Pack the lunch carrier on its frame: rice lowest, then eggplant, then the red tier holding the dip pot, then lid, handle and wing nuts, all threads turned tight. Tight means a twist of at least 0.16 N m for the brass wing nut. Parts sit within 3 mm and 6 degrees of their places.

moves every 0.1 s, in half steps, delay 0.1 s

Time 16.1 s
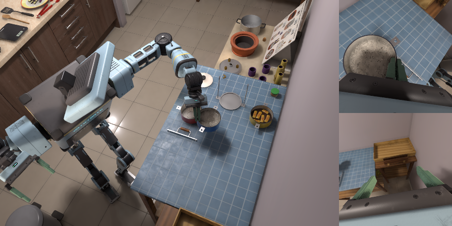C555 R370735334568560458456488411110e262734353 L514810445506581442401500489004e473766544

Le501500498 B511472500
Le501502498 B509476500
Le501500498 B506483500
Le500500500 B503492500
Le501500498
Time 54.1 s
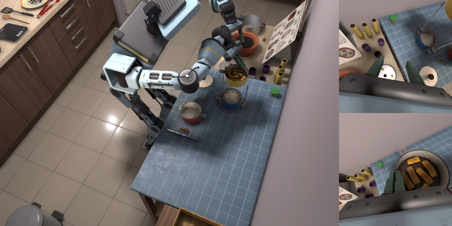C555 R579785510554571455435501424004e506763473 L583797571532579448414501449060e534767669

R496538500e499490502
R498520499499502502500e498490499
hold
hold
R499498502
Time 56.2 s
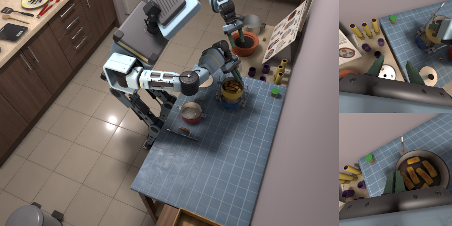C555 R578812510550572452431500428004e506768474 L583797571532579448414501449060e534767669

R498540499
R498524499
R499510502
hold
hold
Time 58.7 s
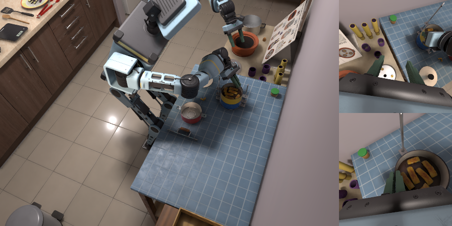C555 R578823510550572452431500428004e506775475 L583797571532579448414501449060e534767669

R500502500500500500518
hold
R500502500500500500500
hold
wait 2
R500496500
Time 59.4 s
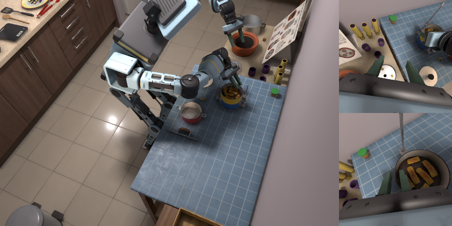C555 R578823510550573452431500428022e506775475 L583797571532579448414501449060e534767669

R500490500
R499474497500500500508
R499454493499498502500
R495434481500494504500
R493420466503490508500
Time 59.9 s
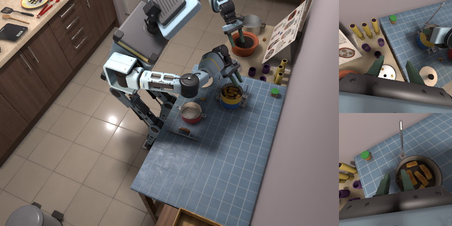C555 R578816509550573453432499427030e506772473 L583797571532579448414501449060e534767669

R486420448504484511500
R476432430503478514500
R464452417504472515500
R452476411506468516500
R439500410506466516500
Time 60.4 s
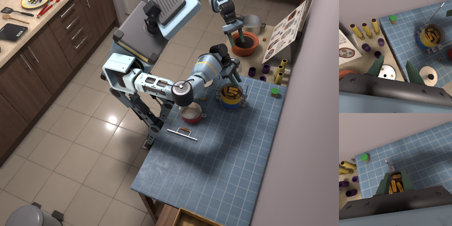C555 R571798492550580466449496414030e498762453 L583797571532579447414501449060e534767669

R431520418505464513500e412510392
R424534425507464510500
R415542434506466507500
R410548445505468504500
R406548455505468502500
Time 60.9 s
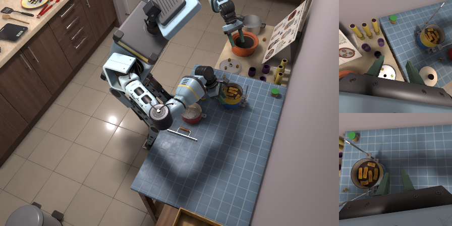C555 R549805471550586487481497402030e472766425 L583797571532579448414501449060e534767669

R402550466504468500500
R398550475503468497500
R397548486504470495500
R398546493502470495500e373508481
R415544500501474494500e394504493
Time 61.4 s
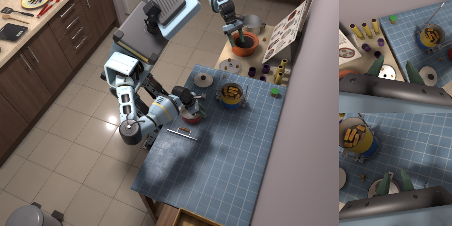C555 R521819464554584506511500401030e437774411 L583797571532579448414501449060e534767669

R439542504502482495500e422502499
R465536504502490496500e457508503
R488526503501494498500e484508502
R499516502
hold
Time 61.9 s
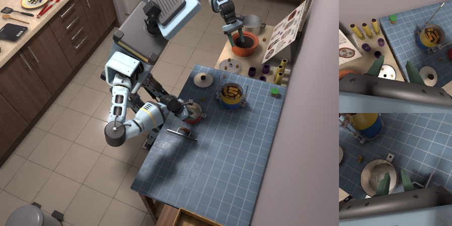C555 R510828465556582514524500403030e419775410 L583797571532579448414501449060e534767669

hold
hold
R502504501
R504508500
R504516500
R506522501
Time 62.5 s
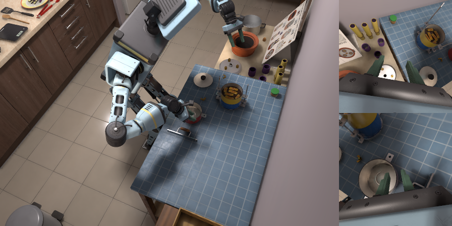C555 R510830464556582513523500403030e419776410 L583797571532579448414501449060e534767669

R507524503
R505522502499502502500
R506520501
R506518501500500500500
R502512501
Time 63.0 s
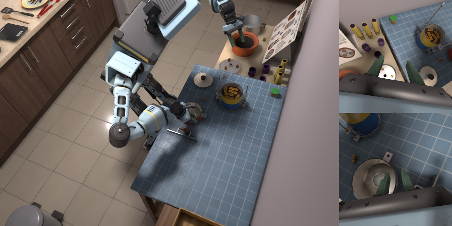C555 R512836465555582513523500403030e422779410 L583797571532579448414501449060e534767669

R500506500
hold
hold
R503500499500500500470
hold
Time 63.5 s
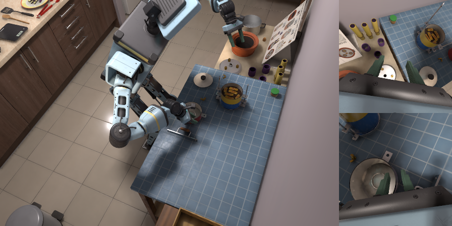C555 R512837465555582513523500403030e423780410 L583797571532579448414501449060e534767669

R500500500
hold
hold
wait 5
R500494500
R500484500
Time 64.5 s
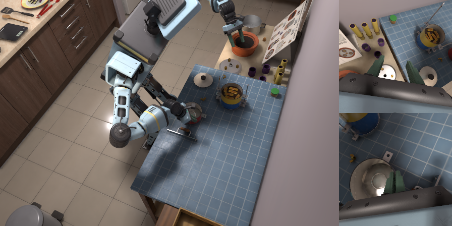C555 R513837465555582513523500403004e423780410 L583797571532579448414501449060e534767669

R507466499
R516450498
R532434497
R546424494e538472499
R554418495e549468502
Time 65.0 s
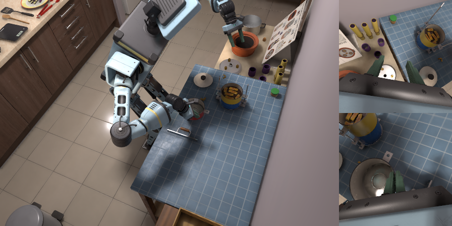C555 R518824464555582513523500403004e425777410 L582797571532579448414501449060e534767669

R560416498e552470501
R561416500501502498500e557472505
R562416503e560472509
R563418506e565468515
R566420509e566466518
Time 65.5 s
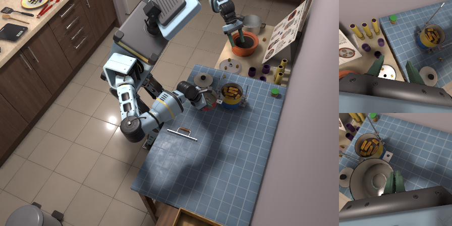C555 R534801464556582513523500403004e440768411 L583797571532579448414501449060e534767669

R569424513
R570432520500502500500
R574442530
R576458540
R577484549
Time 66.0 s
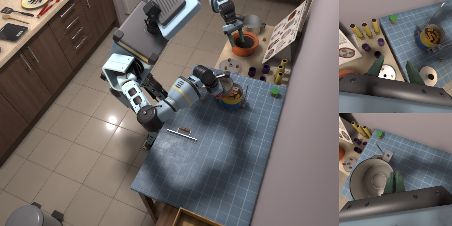C555 R554783470555582513522500402004e461759418 L583797571532579448414501449060e534767669

R571508557e571490548
R559530559
R545542552501502498500
R529548539
R514542523
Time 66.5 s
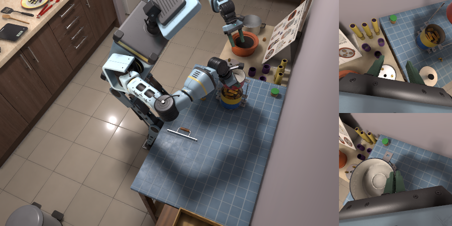C555 R570788484556582512521500402004e479758431 L583797571532579448414501449060e534767669

R504530511
R499516502
hold
R500502500
hold
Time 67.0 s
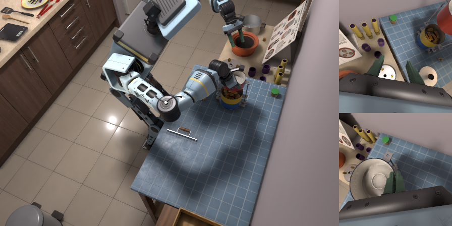C555 R571794486556582512521500402004e481762432 L583797571532579448414501449060e534767669

hold
R499502502
R498504504501498503500
R498504504
R501504503
hold
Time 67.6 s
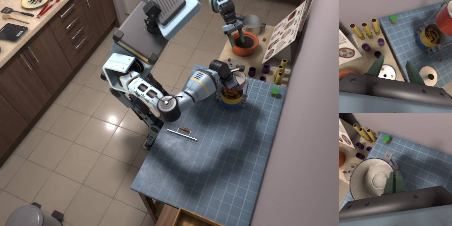C555 R571795487555583513522501402004e482762433 L583797571532579448414501449060e534767669

R500504500
R500510500
R500518500
R500528500
R498538499
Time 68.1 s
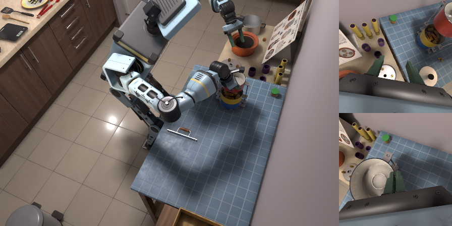C555 R572798487555583513522501402004e482764433 L583797571532579448414501449060e534767669

R498544499
R500546500
R500538500
R500522500
R497510501
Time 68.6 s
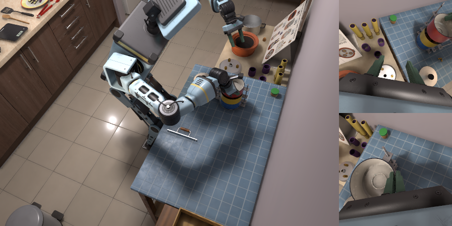C555 R572809487555583513522501402004e482770432 L583797571532579448414501449060e534767669

hold
R500498500
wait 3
R500500500
R500504500
R500508500
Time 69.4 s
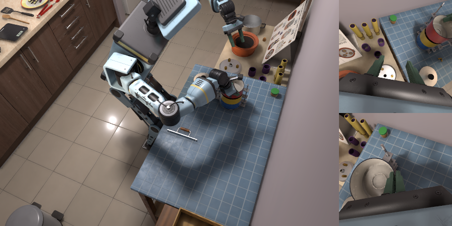C555 R572810487555583513522501402004e481770432 L583797571532579448414501449060e534767669

R500510500501500498500
R500508500
R500508500
hold
hold
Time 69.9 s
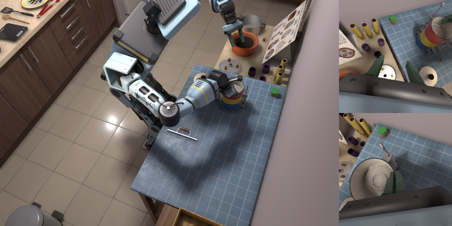C555 R572813487555582513522501402004e481772432 L583797571532579448414501449060e534767669

hold
R500500500500500500518 L507506490500498500515
L519512478500494500500
L536522457500490500500
R500500500 L551530437502486501500
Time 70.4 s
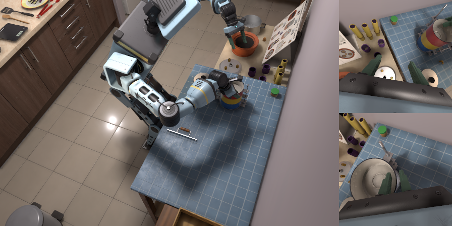C555 R572813487555582513522500402022e481772432 L585799567533579449415501447075e536767667

R500494500 L561536426502482501500e560504422
R498484499 L566538420500480500500e559504415
R495468496e496480494 L567538418500478500500
R486456492500502500500e488470488 L567540418502478501500
R471438481 L569536417500480500500
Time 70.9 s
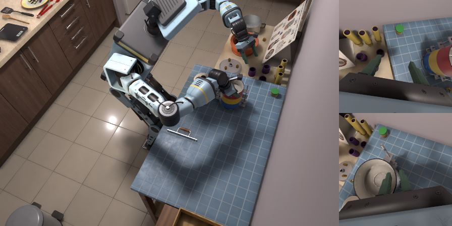C555 R571808486556582513522500402022e481770431 L603809546540580456426500433075e552769645

R450450469501502498500 L567544418502480501500
R432462455502502496500 L567538418500480500500
R418478447502502496500 L567538418500480500500
R414490443501502498500 L565538421501480498500
R412498442501502498500 L561540426503480499500
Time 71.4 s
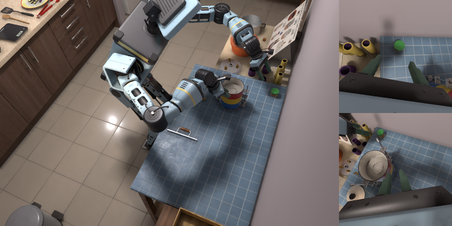C555 R556797477558580512520501402022e466765421 L619819525545581464438499421075e560774614

R415500445501502498500e399498460 L550540441500484500500
R421500450501502498500 L539538456500490500500
R442500464501502498500 L525530478501494498500
R464502478 L512522492
R484500491500500500500 L507512499
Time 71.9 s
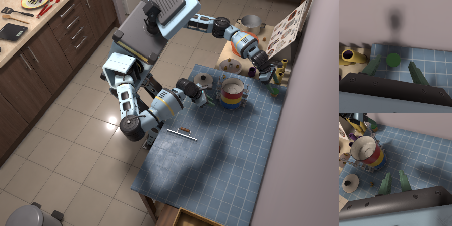C555 R534797463561579511517500401022e441766411 L631830510549582471449500414075e557779587

hold
L500500500
hold
R500500500
L500504500
L503508499499500502500
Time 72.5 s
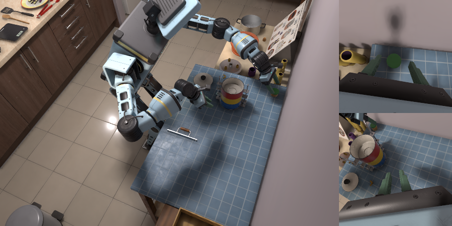C555 R532797462561579511517500402022e438766411 L632831510550582471449500414075e556779586

L503516499
L504524500
L506528501
L507526499
L505524498
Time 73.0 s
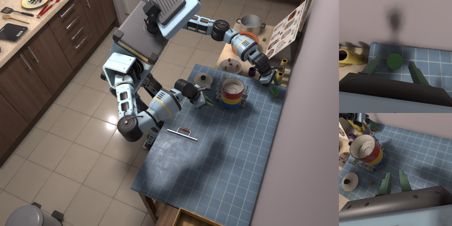C555 R532797462561579511517500402022e438766411 L633836510549582470449500414075e555782584

L503520497
L503514499
L503508499
hold
L500502500
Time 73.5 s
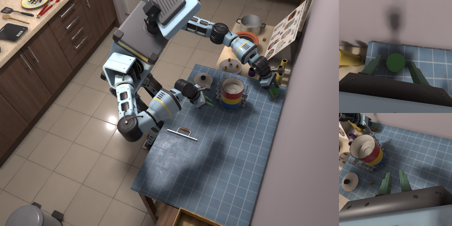C555 R532797462561579511517500402022e438766411 L634841510549582470449499414075e554784581

L500502500499500502460
L500500500499500502460
L500500500500500500460
L500500500500498500460
L500500500500498500490
